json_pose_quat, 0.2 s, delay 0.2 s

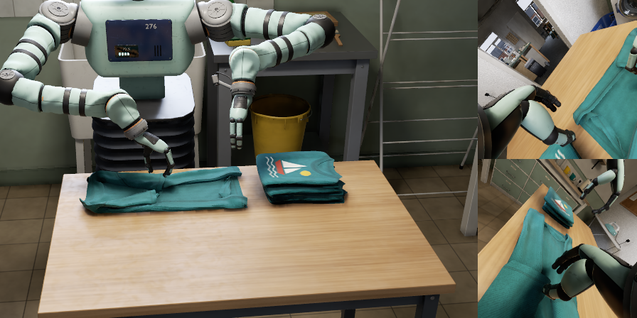R 435 40 61, 0 0 -100, 40 92 0, 31, tips 12 18 104, 18 61 105, 4 61 105. L 474 241 161, -1 0 -100, -98 18 1, 48, tips 12 -9 104, 18 -69 105, 3 -70 105. Base. Camera 2079 33 941, -88 12 -46, 12 99 2
{"right": {"position": [0.435, 0.040, 0.061], "rotation": [0.001, 0.203, 0.979, -0.001], "gripper": 0.031, "thumb": [0.012, 0.018, 0.104], "index": [0.018, 0.061, 0.105], "middle": [0.004, 0.061, 0.105]}, "left": {"position": [0.474, 0.241, 0.161], "rotation": [0.002, 0.642, -0.767, -0.002], "gripper": 0.048, "thumb": [0.012, -0.009, 0.104], "index": [0.018, -0.069, 0.105], "middle": [0.003, -0.070, 0.105]}, "base": [0.000, 0.000, 0.000]}

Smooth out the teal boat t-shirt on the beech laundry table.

{"right": {"position": [0.437, 0.044, 0.037], "rotation": [0.000, 0.177, 0.984, -0.003], "thumb": [0.012, 0.017, 0.104], "index": [0.018, 0.060, 0.105], "middle": [0.003, 0.061, 0.105]}, "left": {"position": [0.475, 0.241, 0.161], "index": [0.018, -0.070, 0.105]}}
